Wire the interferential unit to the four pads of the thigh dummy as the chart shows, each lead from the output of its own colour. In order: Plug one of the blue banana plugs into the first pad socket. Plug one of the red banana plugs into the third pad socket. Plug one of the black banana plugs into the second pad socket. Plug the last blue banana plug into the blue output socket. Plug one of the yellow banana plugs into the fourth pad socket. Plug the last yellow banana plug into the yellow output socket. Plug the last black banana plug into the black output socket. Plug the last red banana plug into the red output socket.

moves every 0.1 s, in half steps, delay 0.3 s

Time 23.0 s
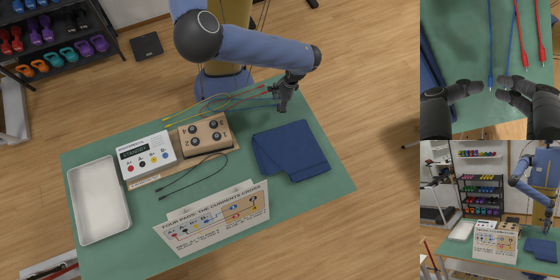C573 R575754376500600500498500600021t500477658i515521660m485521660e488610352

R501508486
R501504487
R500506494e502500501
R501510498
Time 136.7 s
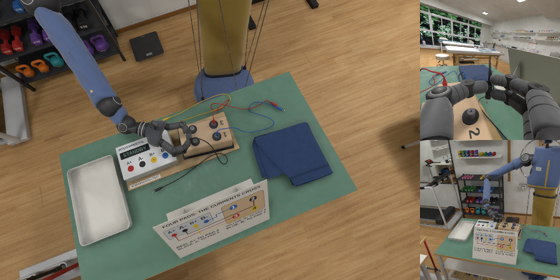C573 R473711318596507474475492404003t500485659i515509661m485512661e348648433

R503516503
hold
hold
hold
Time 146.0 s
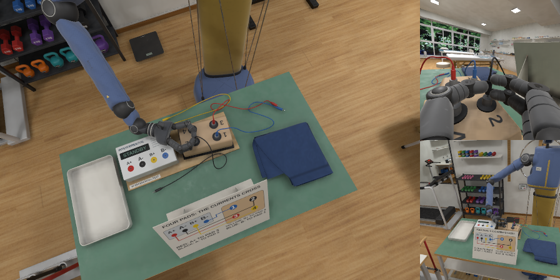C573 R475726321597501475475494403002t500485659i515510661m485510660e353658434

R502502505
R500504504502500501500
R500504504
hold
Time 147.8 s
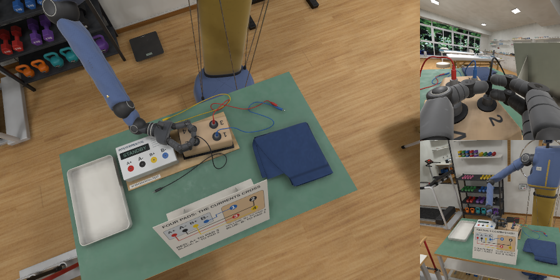C573 R475726321597501475475494403002t500485659i515510661m485511660e354659434

hold
R500502504499500502500
R500504504
hold
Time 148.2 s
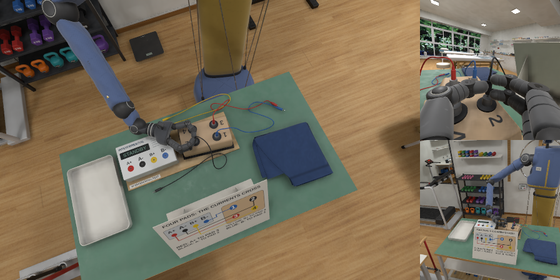C573 R475726322597500475475494403002t500485659i515510661m485511660e354659434

hold
R501496503500500500500
hold
hold
hold
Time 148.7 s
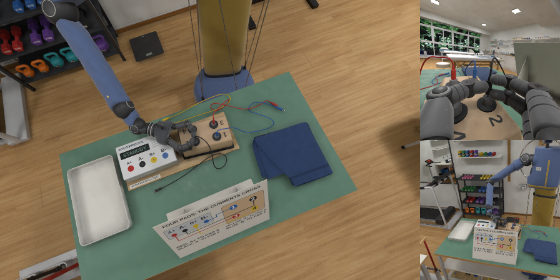C573 R475726322597501475475493403002t500485659i515510661m485511660e353659434

hold
hold
hold
hold
Rt500513492i500489494m500490495
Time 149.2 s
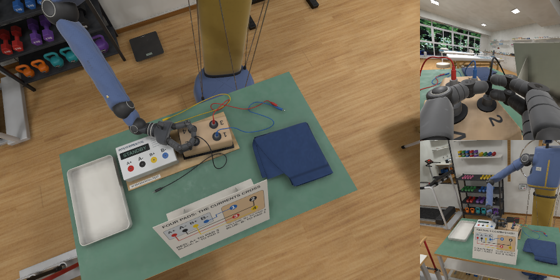C573 R475726322597501475475494403002t500485659i515510661m485511660e353659434

Rt500504498i500497499m500497499
Rt500499500i500501500m500501500
Rt500497500i500502500m500502500
Rt500496500i500504500m500504500
Rt500495500i500506500m500505500
Ri500507499m500505499
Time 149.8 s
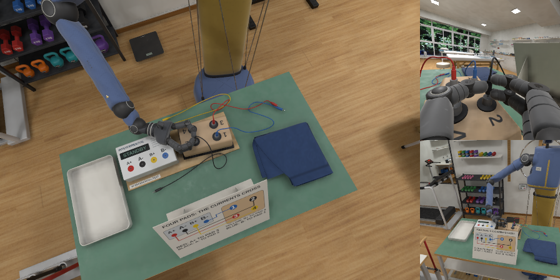C573 R474726322597501475475493403006t500483659i515511661m485512661e353659435

Rt500499500i500504499
Rt500501499i500502499m500502500
hold
hold
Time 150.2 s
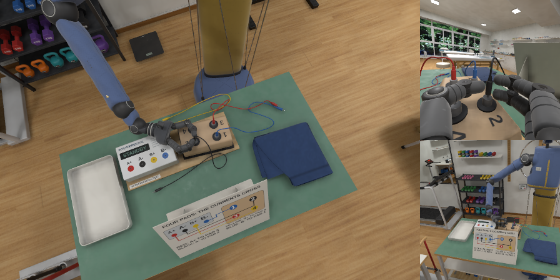C573 R475726322597501475475493403015t500480659i515518661m485517660e353659434

R501494503
R501492503
R501486503
R501484503
hold
R503494503
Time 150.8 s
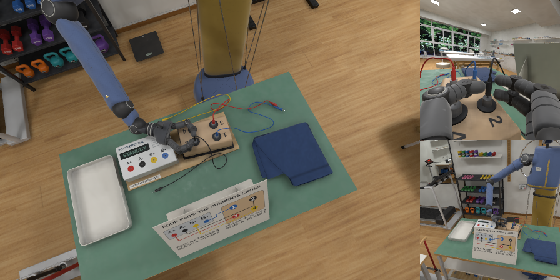C573 R475725322597501475475493403015t500480659i515518660m485518660e353658435

hold
hold
Rt500506500i500495500m500495500
hold
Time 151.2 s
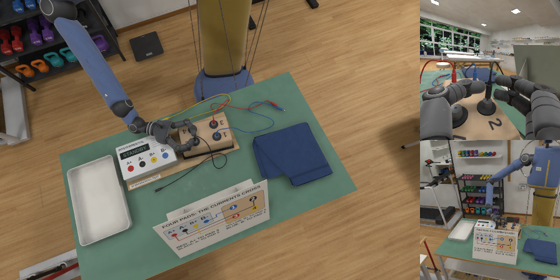C573 R474723322597501475475493403015t500480659i515518660m485518660e352658435

Ri500495500m500495500
Rt500504500i500495500m500495500
Rt500498500i500495500m500499500
Ri500498500
Rt500506496i500495497m500494497
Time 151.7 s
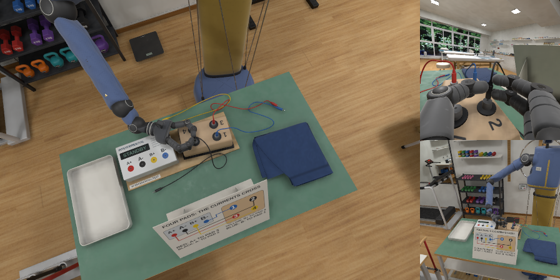C573 R474723322597501475475493403004t500486659i515512660m485513661e352658435

Rt500514492i500491494m500489494
Rt500518489i500488492m500486492
hold
Rt500518488i500486491m500485492
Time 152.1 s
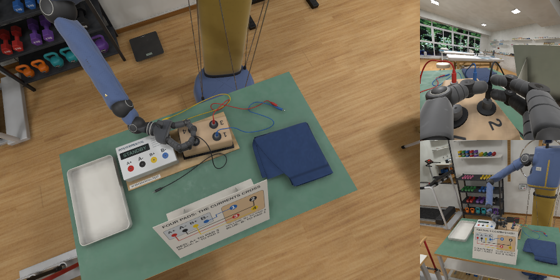C573 R475723322597501475475494403003t500485659i515510660m485512660e352658435

hold
hold
R502498501
R502502501
R504508501499502502500
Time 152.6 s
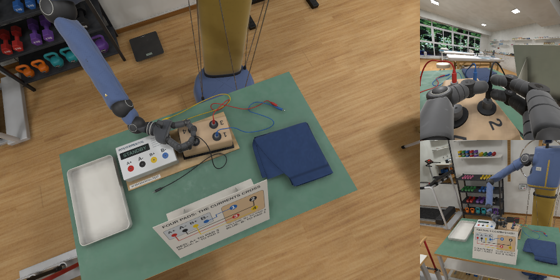C573 R474723322597501475475494403003t500485659i515510660m485512660e352657435

R503512503
R501518503
R499522502
R502498501500500500500
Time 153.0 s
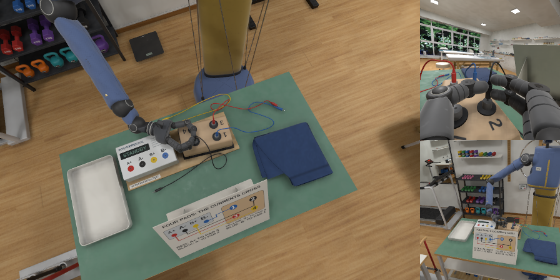C573 R475724322597501474474493404003t500485659i515510660m485512660e352658435

hold
hold
R501496503
hold
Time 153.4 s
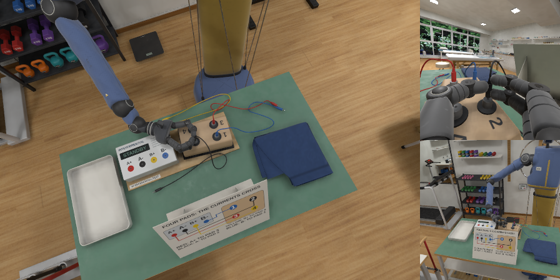C573 R475724322597501474474494404003t500485659i515510660m485511660e353658435

hold
R501498503500500500500
R501502503
hold
hold
